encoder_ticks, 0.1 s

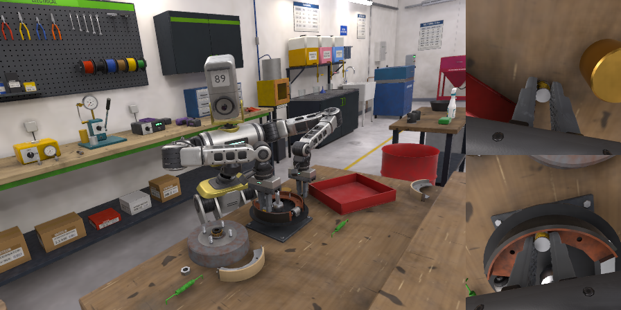R joints 102 25 -97 94 -79 87 -42, 449 -70 96, 0 0 -100, -94 -34 0, 17. L joints 110 59 -120 136 88 -74 4, 305 206 17, 0 0 -100, -95 -32 0, 17. Torso joints 304. Base. Camera 1226 -519 567, -88 39 -28, 43 90 -10
3211,2330,943,3114,1150,3043,1572,17,3304,2715,679,3595,3054,1210,2090,17,304,0,0,2048

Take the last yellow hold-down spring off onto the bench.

3228,2322,958,3070,1167,3071,1541,0,3299,2712,677,3591,3048,1215,2090,0,305,0,0,2048
